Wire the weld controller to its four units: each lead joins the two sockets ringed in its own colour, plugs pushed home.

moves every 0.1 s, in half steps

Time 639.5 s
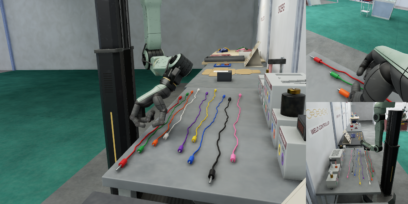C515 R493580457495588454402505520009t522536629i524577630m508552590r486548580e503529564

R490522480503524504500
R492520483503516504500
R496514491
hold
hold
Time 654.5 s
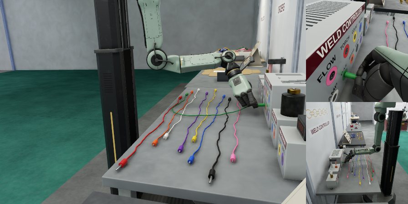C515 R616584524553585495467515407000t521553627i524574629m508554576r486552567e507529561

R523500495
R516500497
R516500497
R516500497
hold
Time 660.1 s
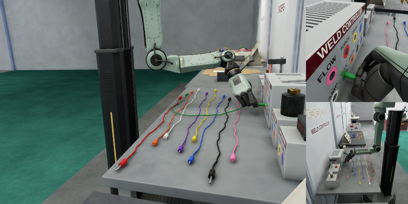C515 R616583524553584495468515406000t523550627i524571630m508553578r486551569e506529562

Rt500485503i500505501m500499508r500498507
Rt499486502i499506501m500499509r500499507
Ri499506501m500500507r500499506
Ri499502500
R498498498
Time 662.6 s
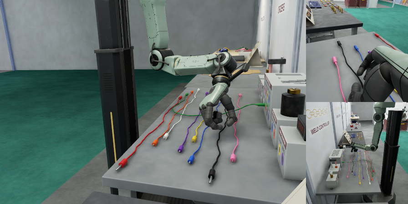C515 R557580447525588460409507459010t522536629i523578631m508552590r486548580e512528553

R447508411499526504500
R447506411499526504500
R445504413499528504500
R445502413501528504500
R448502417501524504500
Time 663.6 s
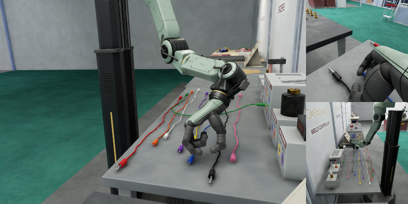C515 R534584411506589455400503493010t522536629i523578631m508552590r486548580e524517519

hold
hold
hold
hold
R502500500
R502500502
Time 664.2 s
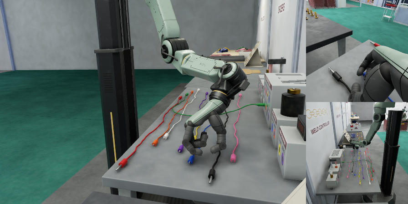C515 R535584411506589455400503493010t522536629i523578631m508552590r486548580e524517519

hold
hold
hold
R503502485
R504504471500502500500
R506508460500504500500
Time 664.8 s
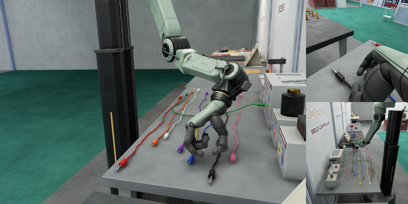C515 R535585408506589455400503493010t522536629i523578631m508552590r486548580e526515515

R507514454
R505520464500502500500
R501526484
R499526496
R500522500
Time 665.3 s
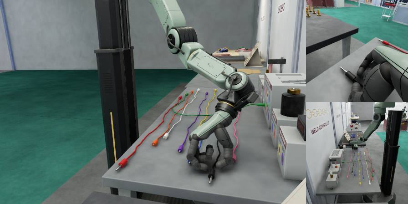C515 R536591401505589455400503495010t522536629i523578631m508552590r486548580e531506503

R500514500
hold
Rt500499500
hold
Rt500501500
Rt500505500i500496501
hold
Ri500495500
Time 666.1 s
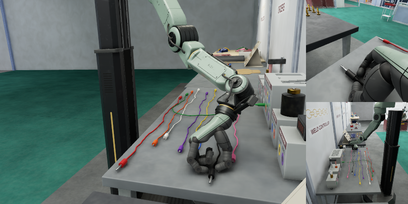C515 R536592401505589454400503495005t522539629i524575631m508552590r486548580e531505502

Ri500495500
Ri500495500
R502502502t500501500i500495500
Rt500503500i500495500
Rt500504500i500495500
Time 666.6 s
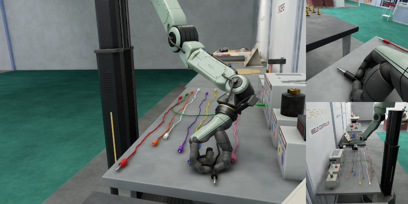C515 R536592401505589454400503495000t522541629i524568631m508552590r486548580e531505502

Rt500499500i500499500
Rt500503498i500497498m500500499r500500499
Rt500506497i501494497m500499496r500500496
Rt501509496i502492496
R500492500t501506498i501494498m500500496r500500496
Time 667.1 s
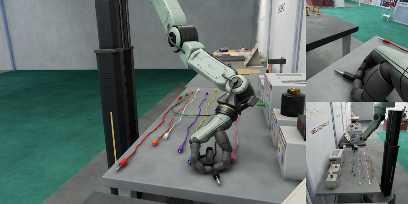C515 R536593401505589455400503495000t522544628i525564630m508552587r486548577e531505502

R500482502t500503499i500497499m500500496r500500497
R506470507500498500500m500500496r500500497
R513462516500494500500m500500496r500501497
R523464534500488500500t501504499m500500496r500501497
R533470550498484502500t501505498i501496498m500500496r500501497
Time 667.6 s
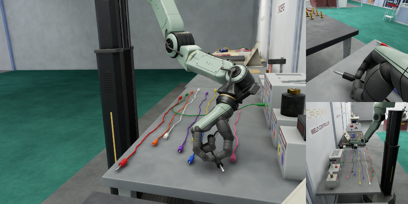C515 R539585405508589455401503490000t522544628i525564630m508552581r486549572e528512512

R539476561498480502500t501506497i501494497m500500497r500501497
R548482574500476500500t501507497i501493497m500501497r500501497
R550486586502472500500t501508496i501493496
R549486590502470498500t501509496i502492496m500502498r500501498
R550486592502470498500r500502499
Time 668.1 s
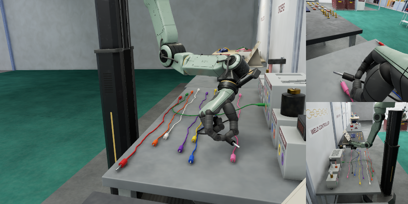C515 R552579425517589458405503467000t522544628i525564630m508553576r486550568e522523534

R548486592502470498500
R546486593501470496500
R546488593503470495500t501509496
R548492592504470497500
R550496592504470497500
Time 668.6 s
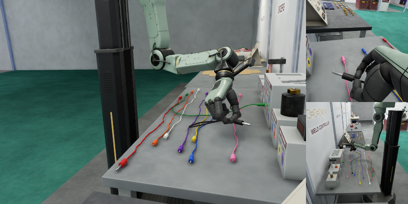C515 R565576451530589466418506443000t523545628i526564631m508554576r486552568e512528553

R550500592503470495500
R550504592503470495500
R550508592505470497500
R548512592506468499500
R546514593506468501500
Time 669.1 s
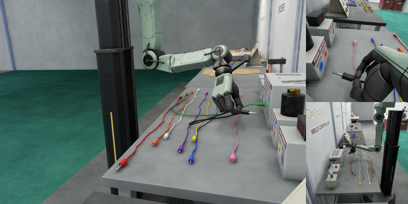C515 R579577477539590479437509423000t523545628i526564631m508554576r486552568e502529563

R544518593508470500500
R543522589508470500500
R546526572506472501500
R546524552504478499500
R542520526503488495500
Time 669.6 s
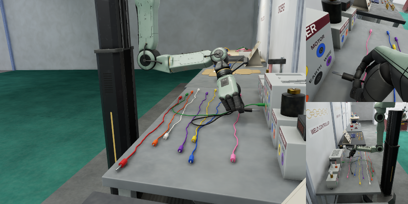C515 R591582498542591493458512410000t523545628i526564631m508554576r486552568e497529564

R534514507501494494500
R518506500t501508497
Rt501507497i500493496
Rt500504498i499496498
hold
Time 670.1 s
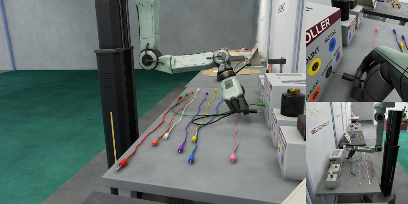C515 R596584499544590494461514409000t522545629i525564631m508554576r486552568e499529563

Rr500499500
Rm500500501
R504500499
R507498496500496500500
R511498496
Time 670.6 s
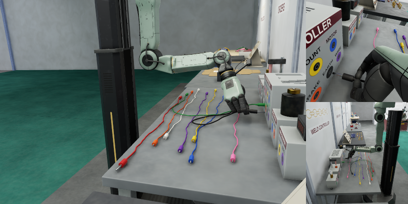C515 R597584499544590495462514408000t522545629i525564631m508554577r486551568e500529563

R513498495
R513502495
R511504496
R511504496
R513502495
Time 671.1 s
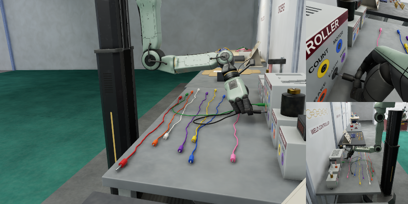C515 R600584498544590495462514408000t522545629i525564631m508554577r486551568e503529562

R513500495
R514498497t501505498i501495497
R514498497t502506498i501494497
R510500498t502507497i501493496m500500499
Ri502492496
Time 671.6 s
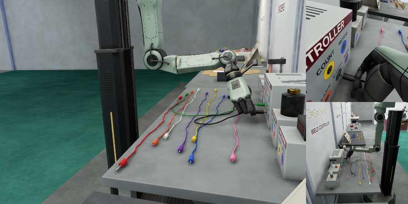C515 R602584497544590495462514408000t521545628i525564631m508554577r486551568e505529561

Rt502508496r500501500
Rt502509496i502491495
R507500496
R515500495
R521498494
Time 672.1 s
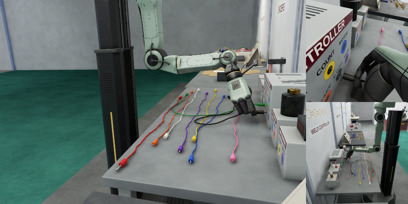C515 R603585497544590495462514408000t521545628i526564631m508554576r486552568e506529561

R527496492
R533496491
R539496490500498498500
R531500492
hold
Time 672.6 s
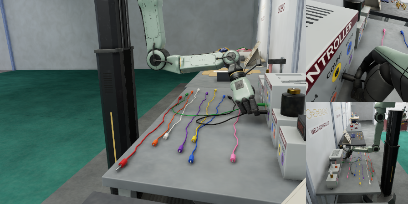C515 R605585496544590495462514408000t521545628i525564630m508554576r486552568e509529560

R520498496
R514498497
R512498498
hold
R512498498
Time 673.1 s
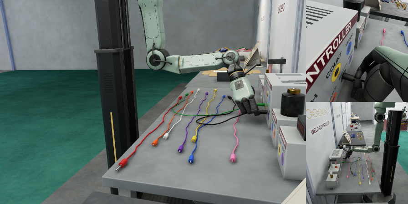C515 R605584496544590495462514408000t521545628i525564630m508554576r486552568e508529560

hold
hold
R508500498t502507496i501493496m500500501r500499501
R502500500t502499499i500502499m500499506r500498505
R500502502t501492502i498511500m500499507r500497508
Rt501490502i498513500m500498510r500499507
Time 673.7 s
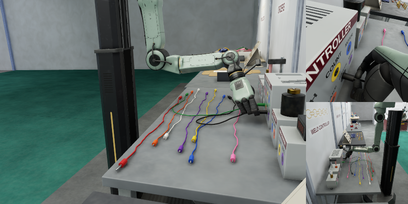C515 R606585496545589495463514408000t522543628i525567630m508553581r486550572e508529560

Rt501490501i498512501m499499509r500499507
Rt500495499i499505500r500499505
Rt500499499
Rm500501501
hold
R498498500
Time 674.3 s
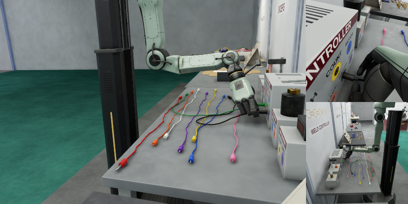C515 R606585496545589495463514408011t522535629i523578630m508552590r486548580e508529560

hold
hold
R498500500
R493488506
R485476515
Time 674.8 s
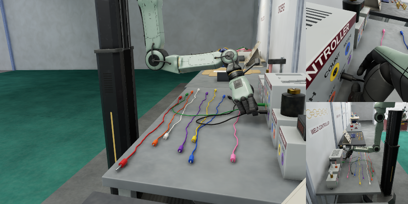C515 R604583497545589495463514408011t522535629i523578630m508553590r486548580e507529560

R484468540500496500500
R487466566498490500500
R496472587498486500500
R501480602498484500500
R502480608500484500500
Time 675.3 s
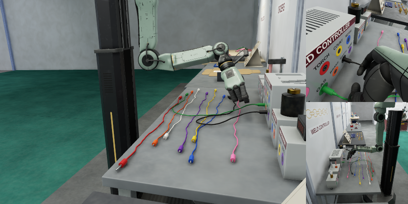C515 R602575519545589498473511405011t522535629i523578630m508553590r486548580e497529563

R500478608500482500500
R500476608500482500500
R502478608500484502500
R501480604500482500500
R498482597502482498500
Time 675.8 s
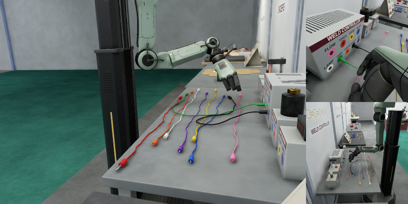C515 R602569548545589503488510401011t522535629i523578630m508553590r486548580e493528560

R495486577504486497500
R495492552502490498500
R497496525
hold
R502500502
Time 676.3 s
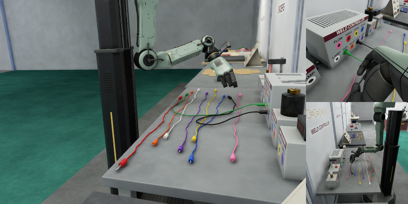C515 R601567557546589506493510401011t522535629i523578630m508553590r486548580e493528558

hold
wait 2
R502500500
R508500498 B497500501
R514500497 B494500500
R516500497 B491500500
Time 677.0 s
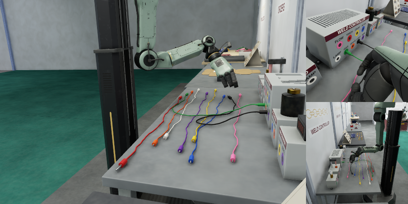C515 R602567557546589507494511401011t522535629i523578630m508553590r486548580e493528559

R519500494 B488500500
R523500493 B486500500
R525498493 B486500500
R525500495 B487500500
R525500495 B488500500
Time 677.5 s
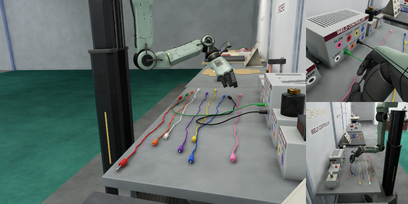C515 R601567558546589507494511401011t522535629i523578630m508553590r486548580e491529563

R522500496 B489500500
R515500495 B491500500
R511500496 B494500500
B497500500
hold
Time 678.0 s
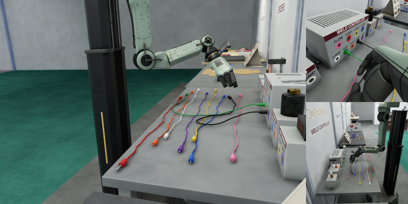C515 R601567557546589507494511401011t522535629i523578630m508553590r486548580e491529565

hold
hold
hold
R499506504500494500500
R500512510500488500500
